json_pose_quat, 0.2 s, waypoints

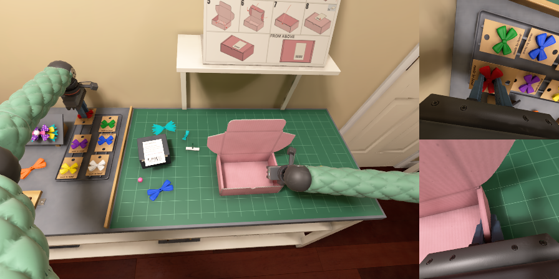R 663 -120 26, 60 1 -80, 2 -100 0, 10. L 925 693 79, 0 0 -100, -100 -5 0, 24. Base. Camera 249 224 796, 59 -9 -80, -5 -100 7
{"right": {"position": [0.663, -0.120, 0.026], "rotation": [0.002, -0.949, -0.012, -0.314], "gripper": 0.010}, "left": {"position": [0.925, 0.693, 0.079], "rotation": [0.001, -0.723, 0.691, -0.001], "gripper": 0.024}, "base": [0.000, 0.000, 0.000]}

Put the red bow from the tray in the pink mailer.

{"right": {"position": [0.662, -0.120, 0.033], "rotation": [0.001, -0.945, -0.011, -0.326], "gripper": 0.028}, "left": {"position": [0.904, 0.666, 0.103], "rotation": [0.000, -0.732, 0.681, -0.001], "gripper": 0.023}}
